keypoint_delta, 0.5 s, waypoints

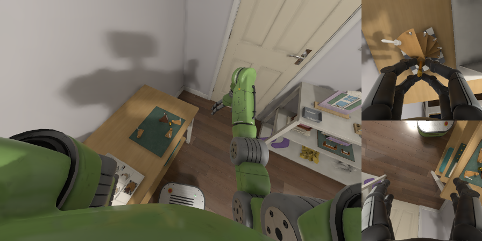R 266 593 430, 0 100 0, -99 0 17, 126, tips 18 -74 147, 18 74 147, -18 74 147, -18 -74 147. L -654 724 53, 8 99 12, 73 3 -68, 11, tips 18 12 146, 18 -15 146, -18 -5 145, -18 5 145. Base. Camera 870, 0 85 53, 100 0 0

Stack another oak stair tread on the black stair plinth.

R500500500 L502518500492499507506501488t500483491i501527487m500525485r500476486 B500500500
